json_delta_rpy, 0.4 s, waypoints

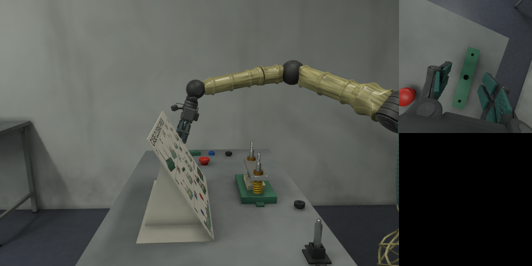R 827 -645 92, 32 -1 -95, -5 -100 0, 68. Camera 946 785 439, -14 -96 -22, -99 15 -2

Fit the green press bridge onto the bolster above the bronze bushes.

{"arm": {"position": {"x": 6.6, "y": -10.6, "z": -10.0}, "rotation": {"roll": -0.3, "pitch": -0.4, "yaw": -0.1}}}
